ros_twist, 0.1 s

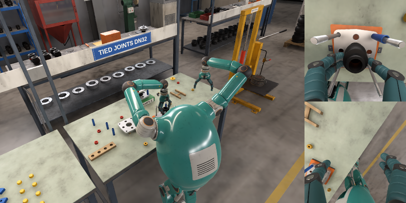R 367 -412 221, 0 0 -100, -66 -75 1, 121, tips 0 -70 145, 12 68 146, -12 68 147. L 405 -75 96, -4 -3 -100, 25 -97 2, 56, tips 0 38 145, 12 -35 147, -12 -35 147. Base. Camera -786 547 1111, 76 -32 -57, -42 -90 -5

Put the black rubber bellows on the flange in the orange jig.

right_twist: {linear: {x: 0.000, y: 0.000, z: 0.000}, angular: {x: 0.00, y: 0.00, z: 0.00}}
right_gripper: {position: 0.120}
right_thumb: {thumb_x: 0.000, thumb_y: 0.000, thumb_z: 0.000}
right_index: {index_x: 0.000, index_y: 0.000, index_z: 0.000}
right_middle: {middle_x: 0.000, middle_y: 0.000, middle_z: 0.000}
left_twist: {linear: {x: 0.000, y: -0.001, z: -0.006}, angular: {x: 0.00, y: 0.00, z: 0.00}}
left_gripper: {position: 0.041}
left_thumb: {thumb_x: 0.000, thumb_y: 0.000, thumb_z: 0.000}
left_index: {index_x: 0.000, index_y: 0.000, index_z: 0.000}
left_middle: {middle_x: 0.000, middle_y: 0.000, middle_z: 0.000}
cmd_vel: {linear: {x: 0.000, y: 0.000}, angular: {z: 0.00}}
